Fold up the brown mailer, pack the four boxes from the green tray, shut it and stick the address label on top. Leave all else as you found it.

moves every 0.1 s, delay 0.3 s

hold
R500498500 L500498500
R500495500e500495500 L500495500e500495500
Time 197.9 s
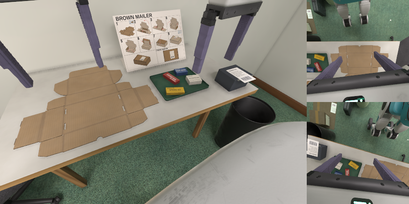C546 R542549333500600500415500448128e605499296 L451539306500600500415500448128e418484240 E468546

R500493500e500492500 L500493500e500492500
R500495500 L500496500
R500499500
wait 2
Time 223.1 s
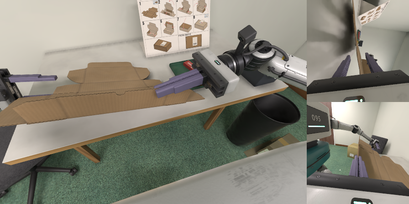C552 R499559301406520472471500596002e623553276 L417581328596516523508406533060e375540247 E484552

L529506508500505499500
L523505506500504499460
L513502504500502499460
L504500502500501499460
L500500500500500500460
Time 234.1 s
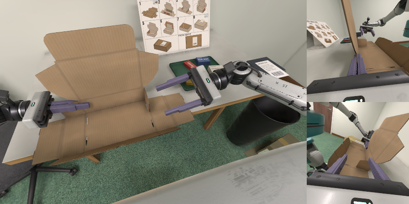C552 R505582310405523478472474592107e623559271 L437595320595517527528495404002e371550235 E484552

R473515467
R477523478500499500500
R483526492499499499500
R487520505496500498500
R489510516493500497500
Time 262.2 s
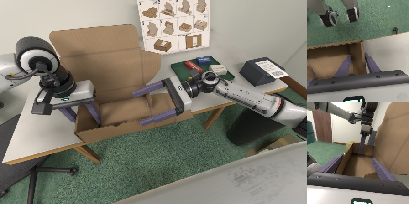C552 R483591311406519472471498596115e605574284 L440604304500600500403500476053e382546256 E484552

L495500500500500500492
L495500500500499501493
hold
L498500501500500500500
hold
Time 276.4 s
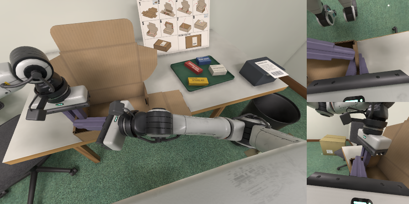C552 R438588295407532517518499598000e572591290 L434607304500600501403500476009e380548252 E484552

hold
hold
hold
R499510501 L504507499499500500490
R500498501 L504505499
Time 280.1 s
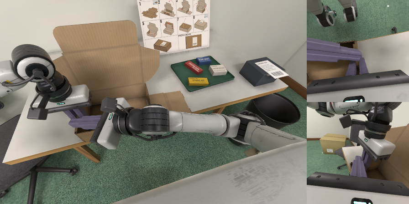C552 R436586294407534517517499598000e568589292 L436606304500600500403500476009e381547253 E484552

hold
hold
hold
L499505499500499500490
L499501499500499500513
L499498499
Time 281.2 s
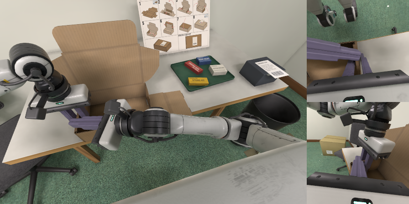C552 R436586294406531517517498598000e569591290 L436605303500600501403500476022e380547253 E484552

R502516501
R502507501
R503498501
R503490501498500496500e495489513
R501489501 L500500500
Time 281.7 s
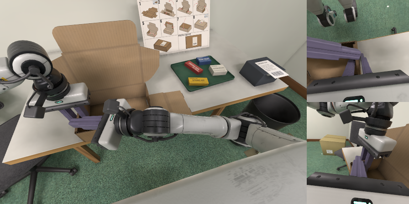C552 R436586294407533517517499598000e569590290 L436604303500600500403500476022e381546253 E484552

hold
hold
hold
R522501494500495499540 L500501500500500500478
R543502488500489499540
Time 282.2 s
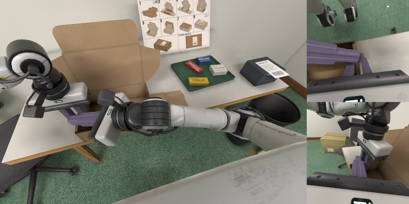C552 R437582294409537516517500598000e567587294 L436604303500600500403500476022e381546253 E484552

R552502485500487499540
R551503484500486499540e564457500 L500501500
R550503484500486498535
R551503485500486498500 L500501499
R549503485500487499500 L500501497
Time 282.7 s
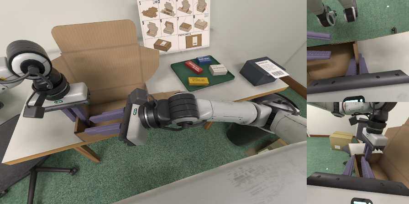C552 R457584288408539500500500600046e592574295 L436604303500600501403500476009e381546253 E484552

R545502488500489499500e540469474 L501501493499499500500
R545503490500489499500e535479468 L501501491
R548506491499490499500 L502501491500499500500
R549510497499493500500 L502501491499498500500
R549514503500496500500 L502501491499498500500
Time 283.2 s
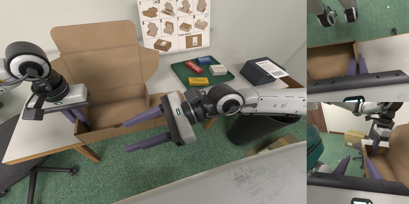C552 R481585282411542482480500598062e614555287 L436604301500600500403500475009e380546252 E484552

R545519508 L501501491
R540523511 L501501491499499500500
R536526512500499500500 L502501493
R533528512 L501501497500499500500
R517520516
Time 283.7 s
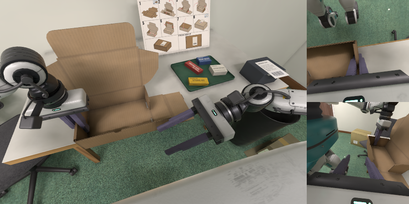C552 R506592283413542474472500596062e628542269 L437604297500600500404500472009e379546250 E484552

R497509523
R483502526
R478500524
R474499517
R470500510500501500482
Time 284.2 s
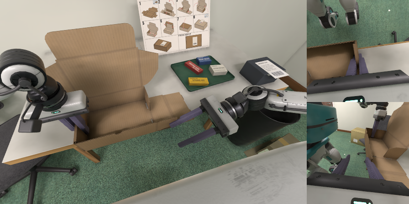C552 R515602292413541473471500596062e629542268 L437604295500600500404500471009e378547249 E484552

R469500502
R469500495
R471500489e488509514
R475500487501500500460
R484499490501500500460
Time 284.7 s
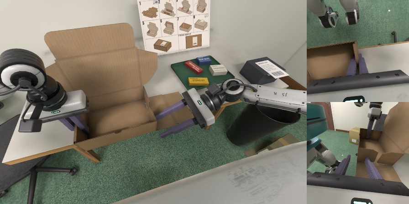C552 R500602298413542474471501596048e621554277 L437604295500600500404500471009e378547249 E484552

R494500495500500500477
hold
hold
hold
hold
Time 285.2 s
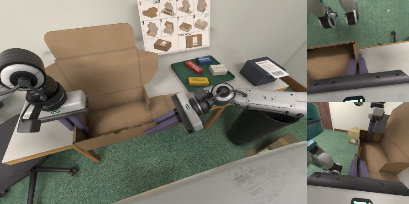C552 R491601295413542476473499596007e617557282 L437604295499600500404499472009e378546249 E484552

hold
R499500497499497500500
hold
R499500497499497500537
hold
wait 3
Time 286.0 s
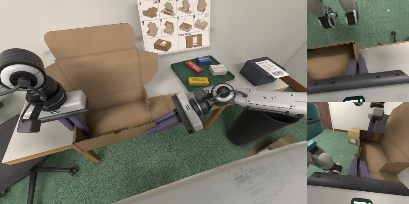C552 R491601295413542476473500596007e617557282 L437604295499600500404499472009e378546249 E484552

hold
R501500500
R513500506
R529499515500500500460
R542497518500501499460
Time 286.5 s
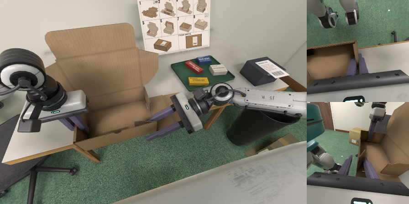C552 R491601294413542474471500596044e617557282 L437604295500600500404500471009e378546250 E484552

R549496517500503498460
R552495516500507496500
R552495516501512493475
R551495515501515490500
R551495515501517489500
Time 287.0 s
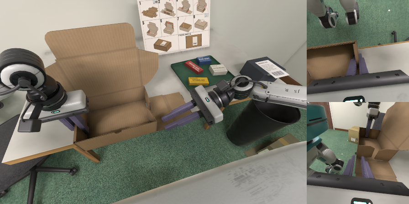C552 R513600303413545479477501597004e627545271 L437604295500600500404500471009e378546249 E484552

R548501515501515491500
R542510513501512493500
R527523509500507495500
R509536504500503498500
R489537499
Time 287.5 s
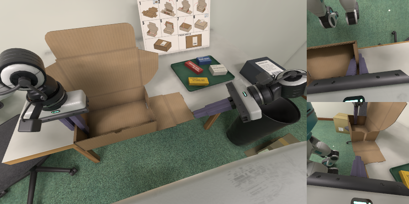C552 R538599310419559502503500600000e632525257 L437604295500600500404500471009e378547250 E484552

R474530496
R475518496500500499500
hold
hold
R501500500
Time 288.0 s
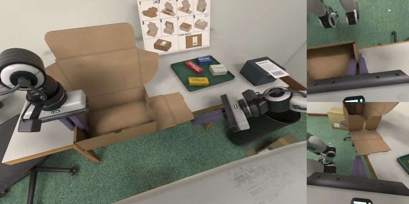C552 R535615310421561505507500600000e632530261 L437604295500600500404500471009e378546250 E484552

R500500500
R499487499
R498468499
R496467505504492500500
R494480513509482501510
R493490520512475503509
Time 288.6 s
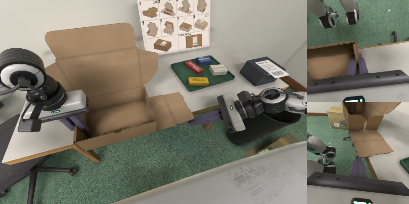C552 R534614310421561506507500600000e631531261 L437604295500600500404500471009e378546249 E484552

R492494523515471503518
R492493520518472504500
R493489514521475505523
R494486507524477507500e493507512
R494483504525479508520
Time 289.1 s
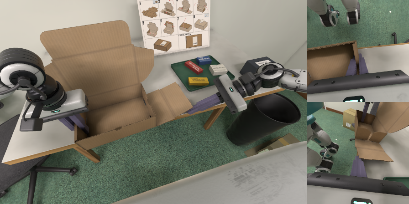C552 R531603317421560488473483595005e629540268 L437604296500600501406500467009e378547249 E484552

R493483503525480509500
R493483503525480509509
R491484501525480509500
R488485498526480510514 L500501499499501501500
R487486496526480510500
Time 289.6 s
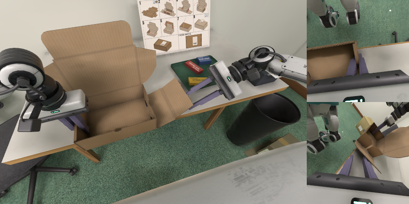C552 R528595321420557480443442558038e625546275 L437604295501600501405501470009e378547249 E484552

R487486495526481509511
R481487493520485508500 L499501500
R474487491512490507505
R468489491506495505500
R466492490
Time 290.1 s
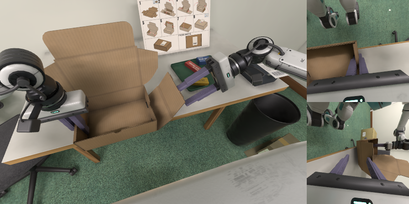C552 R522587321419554477444417500072e623548277 L437604295501600501404501472009e378547249 E484552

R468496490499500501500e489507512
R471500491499500501496e489506512
R472503492501500496500
R473507492503500490492
R478509493505500484500
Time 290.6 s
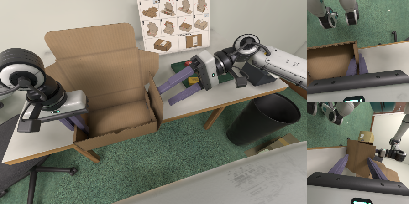C552 R504582315417550475452414486076e616554285 L437604295500600500404500472009e378547249 E484552

R485511495506500480497
R490511497506500479500
R494511498506500478496
R497509499507500478500
R498507499507500478497
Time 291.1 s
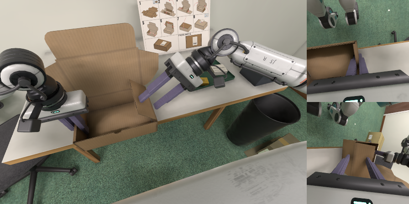C552 R493586312431569479434427480065e607553295 L437604295500600500404500472009e378546250 E484552

R499506499506500478500
R499506500506500478497
R500506501507499478500
R501507501507500479492
R502512501505500483500
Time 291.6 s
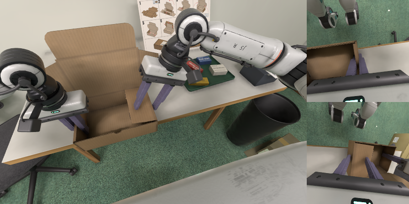C552 R491590311465593489411463474059e587546310 L437604295500600500404500472009e378546250 E484552

R502519500503500488500
R502517500501500494500
R501509500
hold
hold
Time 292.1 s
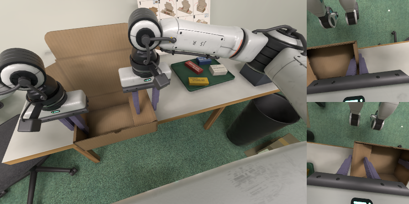C552 R491595312499600500404499472048e566540316 L437604295500600500404500471009e378546250 E484552

R499513499500500500506
R499523499500500500493
R503520500
R506510502499500500474
R508504502
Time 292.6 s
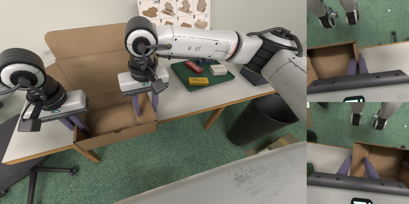C552 R491598312500600500404501472048e565542316 L437604295500600500404500471009e378546250 E484552

R505502501500500501490
R507502502500500500490
R508502502500500499490 L501501500500500500521
R507502502500500498490
R505503501500500497490
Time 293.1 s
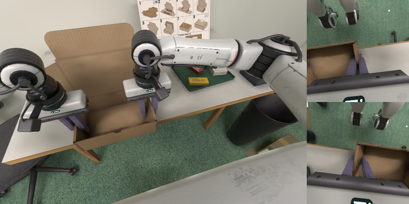C552 R494604312499600500404499471024e570544315 L437604295500600500404500471009e378547250 E484552

R503503501500500497491
R501503500500500498493
R500503500500500499495
L500497500
L500478498
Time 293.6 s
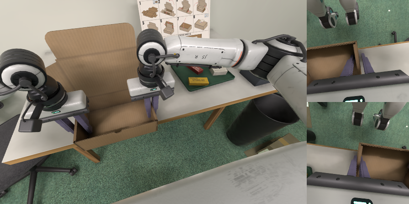C552 R496603313500600500404500471009e571544315 L437604295500600500404500471030e378547250 E484552

L501459496
L504452494499497498500e497468502
L508457494498493494470e496470499
Re501499500 L517470494496483487500
L526483495493473479500
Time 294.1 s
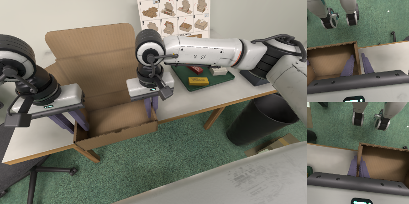C552 R496603313500600500404500471008e570544315 L438595294500600501404500471030e378543250 E484552

L530491497492468475500
L530496498492467474500
L531498500493467474500
L532499503493467474500
L533500507492467474500
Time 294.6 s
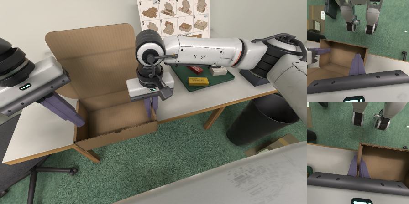C552 R496604313500600500404500471008e570544315 L450580291534594498430524432000e373539243 E484552

L535501510492467474500
L537502513493467474500
L536503514494467475500
L532503513494471478500
L529502510495476481500
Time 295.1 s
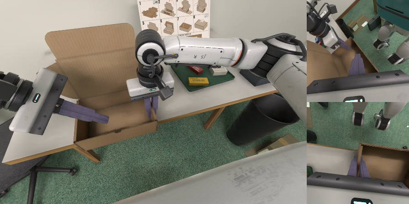C552 R496604313500600500404500471008e570544315 L466580294567572517491530405000e369547230 E484552

L528502508496478482500e511533501
L531503509496479483500e523554504
L533504512496481484500
L532504513497487490500
L529505511499494497500
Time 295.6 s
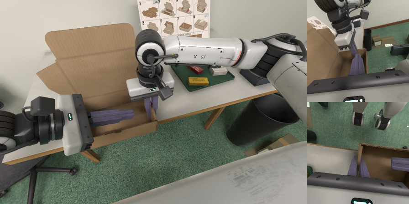C552 R496603313500600500404500471008e570544315 L483581300574546548549512413000e371559226 E484552

L518503507
hold
hold
hold
R500506500500500500505 L500506500
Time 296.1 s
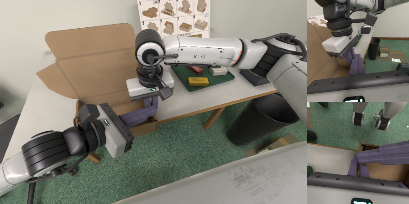C552 R496604313500600500404500471008e570544315 L499583305570538560565500424000e387582233 E484552

R500509500 L500512500
R500513500 L500514501
R500516500 L499516501
R501518499500500500505 L498520501
R501520499 L496524502
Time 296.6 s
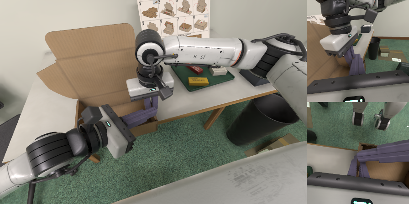C552 R496604313501600500404501471009e570544315 L499585305571537561565500424000e388583232 E484552

R501518499 L495525502
R501516499498500500500
hold
hold
hold
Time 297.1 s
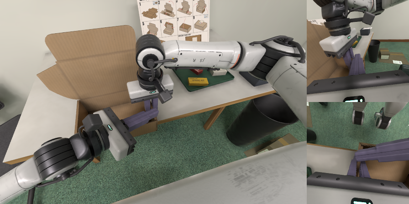C552 R496606314500600502404501472010e570545315 L500586305572531561564502423000e388585229 E484552

R501510499498500500490 L494516502e498494507
R501508499 L494507502e497491512
R501505499 L493498502
R501503499 L489490501497500503500
L478486495499505501500
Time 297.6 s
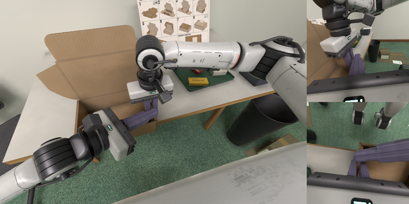C552 R496606313500600501404501472009e570545315 L500586305572534561564500424000e387584231 E484552

L465489491499508501500
L461492491499508501500
L464494492500507500500e469447474
L465496493500506499500e476452472
L462498495500504500500e485469468
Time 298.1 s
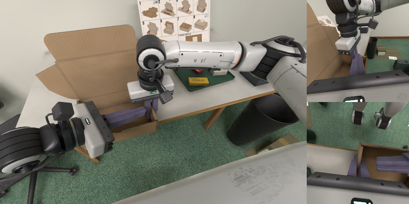C552 R496606313500600501404500472009e571545315 L488581302575538554559500419000e377571228 E484552

L460499496500503500500e493486465
L458501495e496490464
L455502494500502500500
L453503495
L454504496
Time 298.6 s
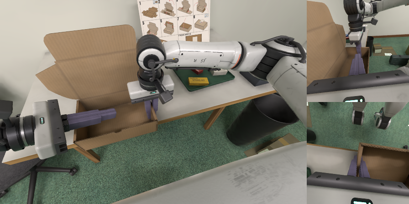C552 R496606313500600501404500472009e571545315 L467579299579538549552500415000e366551211 E484552

L460508497
L467512498
L481514499
L494514500
L500513500
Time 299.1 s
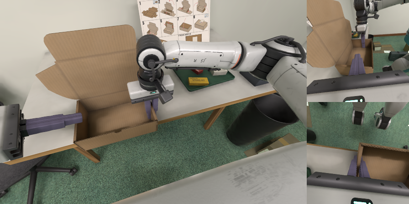C552 R496606313500600501404500471009e571545315 L443582296579538548551500414000e365542195 E484552

L500514500
L499518500
L499522500498500501500
L498522499
hold
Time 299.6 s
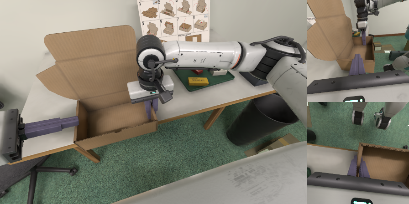C552 R496606313500600501404500472009e571545315 L440586297580536548551501414000e365543195 E484552

hold
hold
hold
L497511499
L496501498495499504540
L494490496497500503540
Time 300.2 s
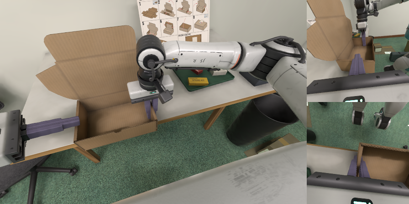C552 R496606314500600501404500472009e570545315 L440586297581533548550502414000e365544196 E484552

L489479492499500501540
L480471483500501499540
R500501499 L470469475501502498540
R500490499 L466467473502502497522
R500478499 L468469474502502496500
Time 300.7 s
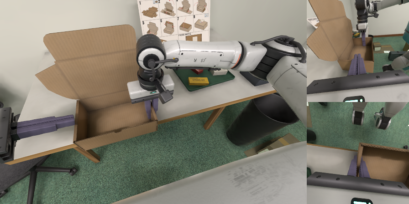C552 R496606313500600501404500472009e571545315 L438581295580536547551500414012e365539192 E484552

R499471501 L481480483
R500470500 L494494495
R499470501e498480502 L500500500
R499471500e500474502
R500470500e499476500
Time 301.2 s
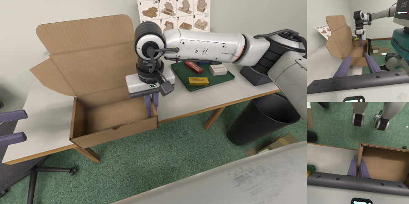C552 R496597313501600500404501472012e570539315 L422566282583531546549500413056e369520180 E484552

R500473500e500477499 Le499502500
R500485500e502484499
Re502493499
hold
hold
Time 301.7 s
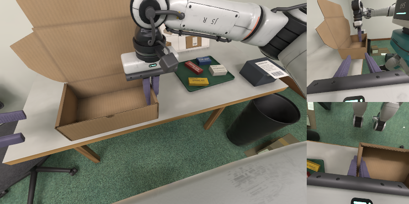C552 R496582313501600500404500472009e569529316 L422566282583531546548500412056e369521180 E484552

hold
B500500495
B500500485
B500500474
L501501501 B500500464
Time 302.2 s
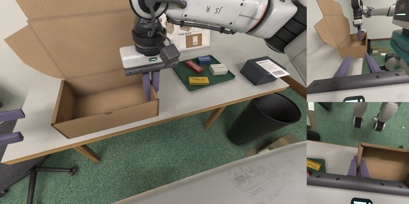C552 R496580313501600500404500472009e570526315 L422565282583531546548500412056e369520180 E484552

R501500500 B500500455
L500500501500501500500 B500500447
B500500439
B500500433
L501500500 B500500428
